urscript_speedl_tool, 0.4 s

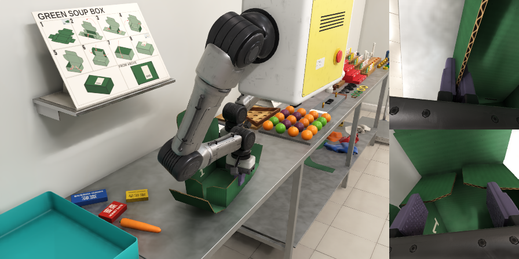R 148 671 1329, -2 100 1, 86 3 -51, 85. L 163 708 1176, 0 100 1, -87 0 50, 3. Base. Camera 763, 0 39 92, 100 0 0

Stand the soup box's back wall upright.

speedl(in_tool([0.000, 0.011, 0.010, 0.00, 0.00, 0.00]), a=5) # right
rq_move(24) # right
speedl(in_tool([0.000, 0.002, 0.001, 0.00, 0.00, 0.00]), a=5) # left
rq_move(190) # left
set_base([0.000, 0.000, 0.000])
